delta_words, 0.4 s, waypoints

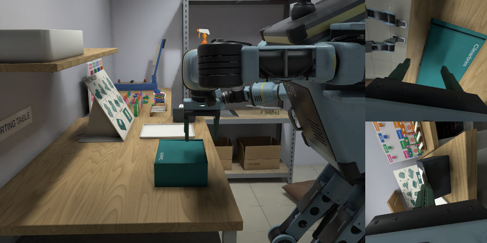R 87 355 1759, -96 27 8, 27 96 -2, 0. L 56 316 1046, -1 100 0, -100 -1 -3, 78. Base. Camera 439, 0 25 97, 100 1 0

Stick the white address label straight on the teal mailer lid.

R right 12 up 5 near 1 tipright 1 close 1 L left 1 away 1 B500500500
